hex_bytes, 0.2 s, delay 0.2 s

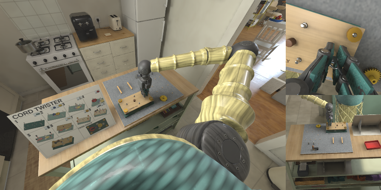R 12 593 518, 0 100 -1, 86 0 50, 10. Base. Head -36 50. Camera 1594, 0 76 65, 100 0 0

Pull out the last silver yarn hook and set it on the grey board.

9A59227B67F87F8531FFF800800800800800
